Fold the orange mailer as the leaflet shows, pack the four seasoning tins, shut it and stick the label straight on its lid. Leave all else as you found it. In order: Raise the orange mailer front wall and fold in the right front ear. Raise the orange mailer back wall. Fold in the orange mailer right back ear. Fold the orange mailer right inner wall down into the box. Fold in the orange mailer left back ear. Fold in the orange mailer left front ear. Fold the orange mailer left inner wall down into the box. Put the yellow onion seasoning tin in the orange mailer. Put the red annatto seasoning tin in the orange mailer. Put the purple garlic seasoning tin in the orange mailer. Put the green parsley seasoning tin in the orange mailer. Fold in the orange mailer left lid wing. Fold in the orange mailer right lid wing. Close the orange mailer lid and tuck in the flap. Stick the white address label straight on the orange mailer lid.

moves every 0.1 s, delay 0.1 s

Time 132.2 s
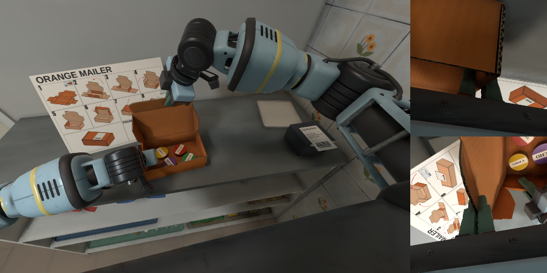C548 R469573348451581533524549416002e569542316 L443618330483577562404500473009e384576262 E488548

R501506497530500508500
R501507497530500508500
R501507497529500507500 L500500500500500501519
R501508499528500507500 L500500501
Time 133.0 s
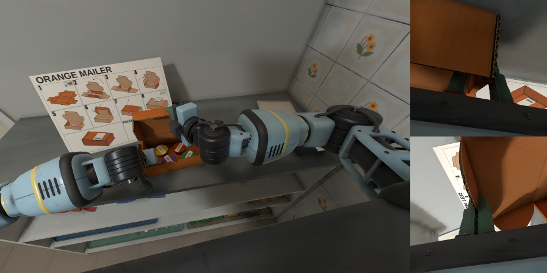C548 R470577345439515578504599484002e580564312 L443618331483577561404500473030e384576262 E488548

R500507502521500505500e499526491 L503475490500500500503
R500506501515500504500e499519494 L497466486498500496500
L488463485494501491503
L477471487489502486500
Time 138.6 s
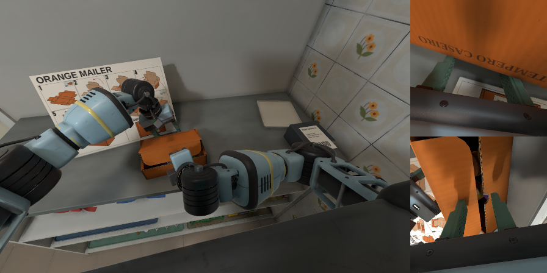C548 R476607317464564568530577444038e568588304 L464614354526596507407527474070e411566284 E488548

R500513499495500498500
R500513500496500498500
R500513500496500498500
R500511500496500498500 L501501499500500499500
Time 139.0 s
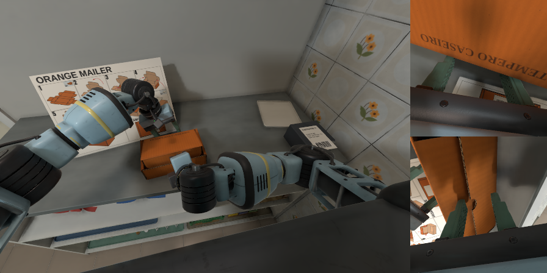C548 R476613316466570564532572438037e567589303 L464614354526596507407527474070e411566283 E488548

R500507501
R500504502499500499500
hold
hold
R501502498
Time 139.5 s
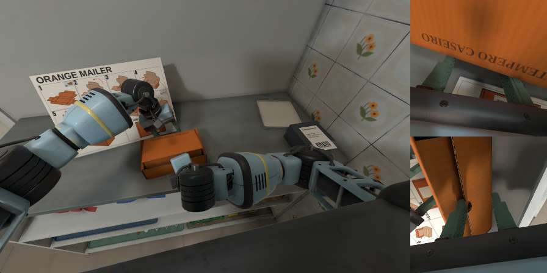C548 R476614315467571562533570437038e567590303 L464614354526596508407528474069e410567283 E488548

R502501494 L500498500499500500493
L500484501
L501469500501500500493
R500499499 L505465489502499501500
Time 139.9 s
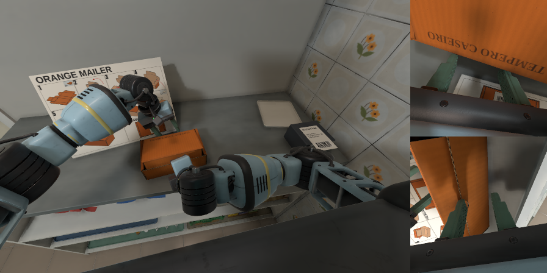C548 R477614314468572562533570436038e567591302 L465609354526596507407527474056e411565284 E488548

R500498498 L509470474503499502493
R504491492 L512481465503499502500
R509483487499500500497 L513493464503499502493
R521479494496497501500 L510508474
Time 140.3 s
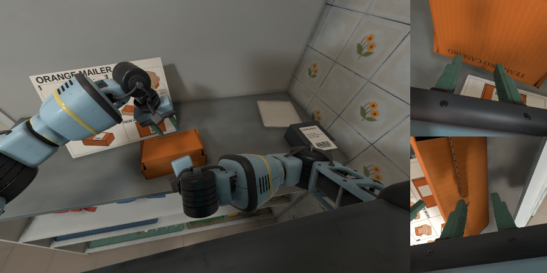C548 R478611311467572561533569436038e567590302 L469599342523596512407526474043e404561282 E488548

R534480506492494502495 L505518486500500500493
R543482516488492503500e564477499 L503520494
R546483521487490503496e572471492 L501516497500500500493
R543484521488490504500e566471485 L501516498
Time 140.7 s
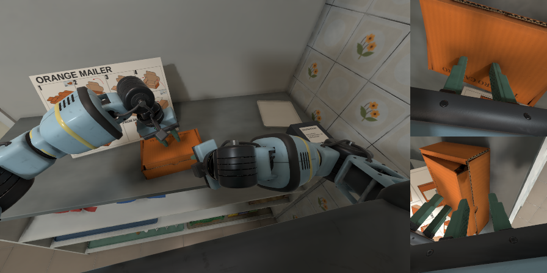C548 R494603315460578547538562431026e585584303 L471605336523596514407526474029e400565279 E488548

R539485519489492504500 L501514499500500500493
R532488515491494502500 L500509499
R523491512493495502500 L500505500499500500493
R512496507496497501500
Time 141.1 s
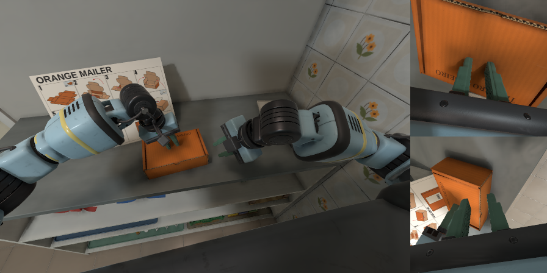C548 R509597322451582530543553427026e609573296 L470608336522596514407525474015e400567279 E488548

R504499502499499500497 L501504500500500499494
R500500501500500500500
L501503500500500500497
hold
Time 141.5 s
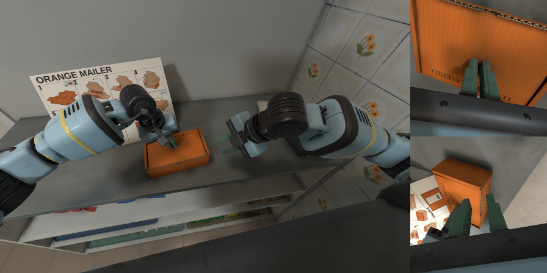C548 R512596323450582528544551427023e612571294 L471609336523596514407526474000e400567278 E488548

R500500500
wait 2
L501488501
L501474501
L500467501
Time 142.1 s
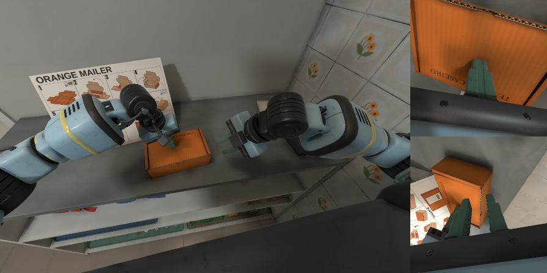C548 R511596323450582528544551427023e612571294 L471607336522596514407525474000e400567279 E488548

L500471500
L500483500
hold
L500500500
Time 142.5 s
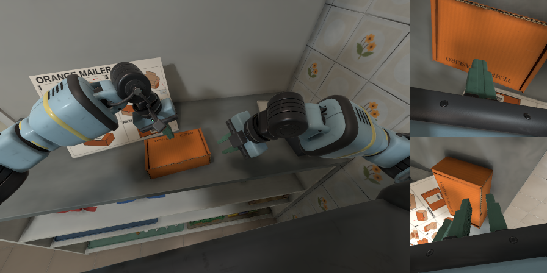C548 R511596323450582528544551427023e612571294 L471595336523596514407526474000e400561280 E488548

hold
B500501499
B501503490
B502508475
B504514458
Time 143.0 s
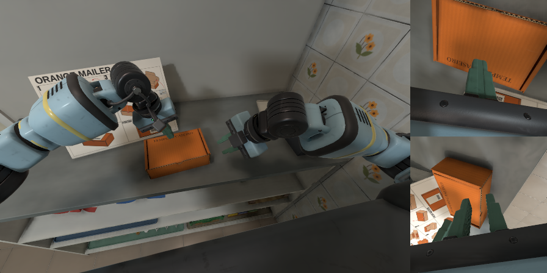C548 R511596323450582528544551427023e612571294 L471595336523596514407526474000e400561280 E488548

B506519446
B507521438
B507521437
B506519441
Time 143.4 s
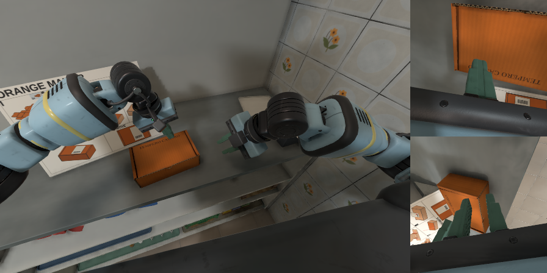C548 R511596323450582528544551427023e612571294 L471595336523596514407526474000e400561280 E488548

B505516451
B503512464
B501506482
hold
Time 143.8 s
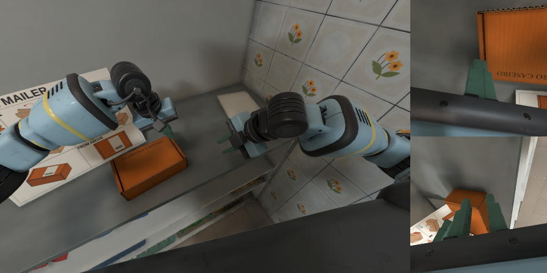C548 R511596323450582528544551427023e613571294 L471595336523596514407526474000e401561280 E488548

hold
hold
hold
R501499500499501501500 L498500499
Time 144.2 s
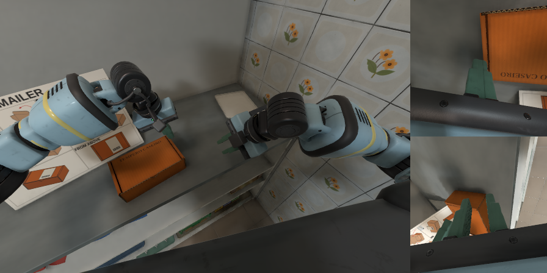C548 R511596323450582528544551427023e612571294 L471595336522596514407525474000e400561280 E488548

R510497503492506507500 L490500494500498500500
R519494505484511513500 L479499488499496500500
R524492506480514516500 L469498483499494499500
R525490507479515517500 L461498479499493499500
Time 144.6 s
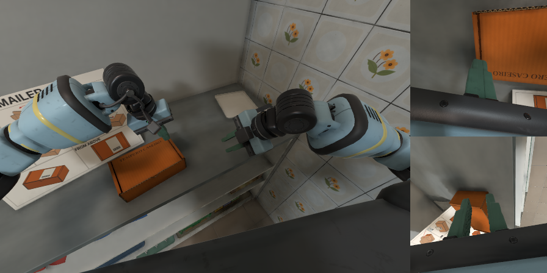C548 R516595324444580522532546417023e618570289 L466595333522596514408525471000e396561278 E488548

R524491507478515517500 L455499476498492499500
R524492508478515517500 L453499475497491499500
R525494508479515517500 L452499474497491500500
R525496508479515516500 L453498474498492500500
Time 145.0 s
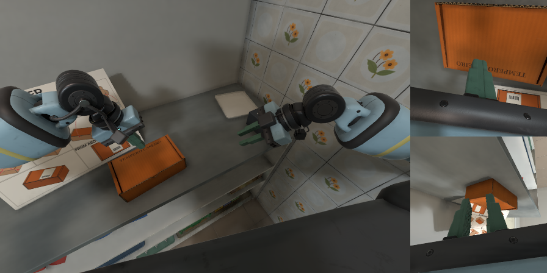C548 R527591328429569512502520402023e629565278 L447595323522596515413526459000e380562265 E488548

R524497508479516516500 L456498476498492499500
R523498509479516516500 L461499479498493499500
R524499510479516516500 L470499484499495500500
R525500510479516517500 L478499488499496500500
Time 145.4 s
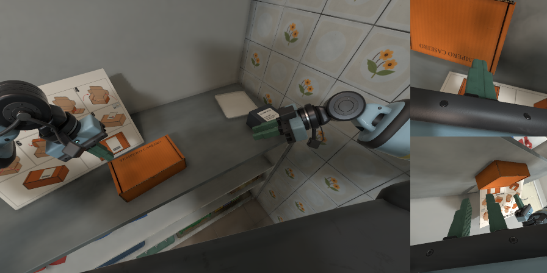C548 R538589331416554511477485404023e636561268 L428594313521596515419526448000e367560248 E488548

R525501510479516517500 L488500494
R525502511480516516500
R523504510481515515500
R521505509483514515500
